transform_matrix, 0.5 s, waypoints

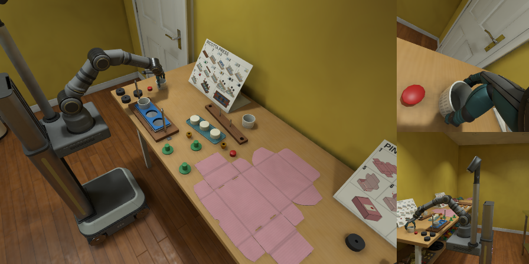R 607 90 918, 0 0 -100, 71 71 0, 64, tips 13 1 104, 20 78 106, 5 79 105. Base. Camera 45 -1138 1780, 41 58 -71, 82 -58 0
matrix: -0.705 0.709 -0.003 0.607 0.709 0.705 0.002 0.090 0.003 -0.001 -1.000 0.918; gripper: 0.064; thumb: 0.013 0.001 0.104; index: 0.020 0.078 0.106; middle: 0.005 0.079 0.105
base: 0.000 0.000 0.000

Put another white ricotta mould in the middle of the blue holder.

matrix: -0.705 0.709 -0.003 0.606 0.709 0.705 0.002 0.090 0.003 0.000 -1.000 0.920; gripper: 0.046; thumb: 0.013 0.014 0.105; index: 0.019 0.070 0.106; middle: 0.005 0.071 0.105
